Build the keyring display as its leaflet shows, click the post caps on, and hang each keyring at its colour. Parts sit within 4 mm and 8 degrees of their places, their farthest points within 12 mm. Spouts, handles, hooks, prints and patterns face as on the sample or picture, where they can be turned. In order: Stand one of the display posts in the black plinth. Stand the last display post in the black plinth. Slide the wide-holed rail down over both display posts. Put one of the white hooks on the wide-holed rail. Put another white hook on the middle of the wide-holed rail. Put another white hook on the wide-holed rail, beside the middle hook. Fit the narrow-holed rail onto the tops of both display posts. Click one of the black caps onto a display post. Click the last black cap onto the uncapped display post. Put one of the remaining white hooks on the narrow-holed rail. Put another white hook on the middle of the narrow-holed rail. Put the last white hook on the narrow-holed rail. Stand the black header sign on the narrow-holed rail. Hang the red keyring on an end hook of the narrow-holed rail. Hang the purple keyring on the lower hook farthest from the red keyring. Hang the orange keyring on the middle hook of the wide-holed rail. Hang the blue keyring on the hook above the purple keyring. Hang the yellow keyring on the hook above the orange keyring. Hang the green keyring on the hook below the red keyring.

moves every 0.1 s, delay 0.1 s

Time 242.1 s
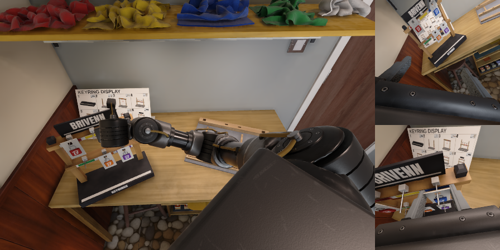C545 R430625372463564568588500548051e520620344 L424639261488530595571569487110e438626132 E455546

hold
hold
hold
R502496496
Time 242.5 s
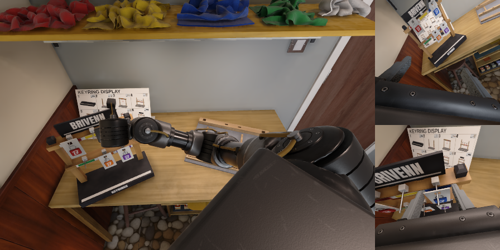C545 R430625372463564568588500548061e520620344 L424639261488530595571569487110e438626132 E455546

R506488489
R512483483
R518483482
R530492485
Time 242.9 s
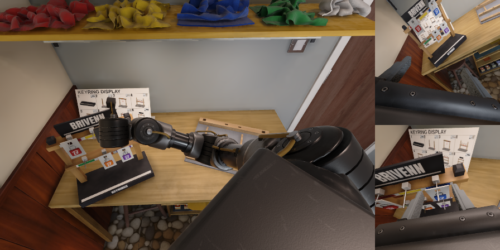C545 R432621368463564568588500548061e520621342 L424639261488530595571569487110e438626132 E455546

R545503492500502500500
R559516497500505500500
R569523502500508501500e567503505
R572528503499511501500e572496507
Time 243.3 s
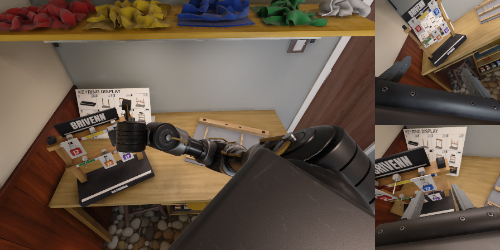C545 R448621364465564569589501546061e532626339 L424639261488530595571569487110e438626132 E455546

R572530504498514501500e571491505
R571532504498516501500e567487501
R571534504497518501500e563484499
R571536502496519500500
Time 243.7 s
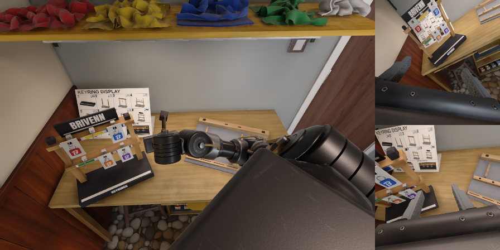C545 R474632366475564572595503530061e559624341 L424638261488530595571570487110e438626132 E455546

R570538501495520500500
R570539500494520500500
R570540500493520499500
R570539499493520499500
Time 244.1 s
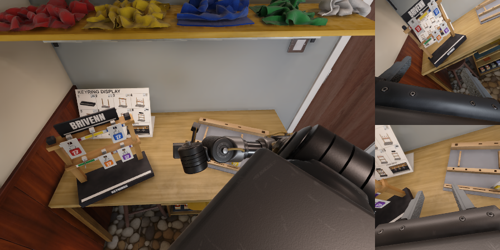C545 R502647367493568573600505505061e581616339 L424638261488530595571569487110e438626132 E455546

R570538499493519499500
R571536500493518499500
R571533504494517498500
R568531508495516498500
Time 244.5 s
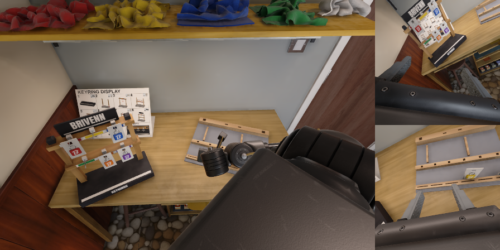C545 R529661367511575565598503479061e599606335 L424638261488530595571569487110e438626132 E455546

R561530512496513499500
R548527514497509500500
R533523514498505500500
R517516511499503500500
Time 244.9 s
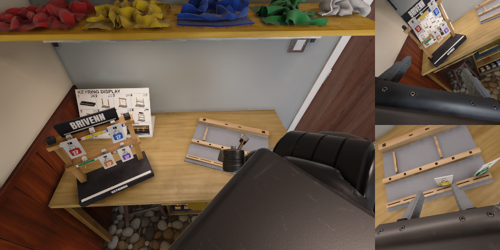C545 R552673371523579557593500462061e610603322 L424638261488530595571569487110e438626132 E455546

R505508506
hold
hold
hold
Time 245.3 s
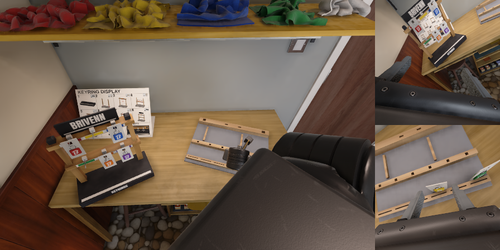C545 R557677374525579556592500460061e611608315 L424638261488530595571569487110e438626132 E455546

hold
hold
hold
hold
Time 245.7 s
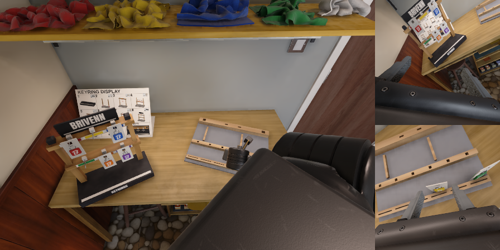C545 R557677374525579556592500460061e611607316 L424638261488530595571570487110e438626132 E455546

hold
R502507505
R504515511501499500500
R505519514
R505518514
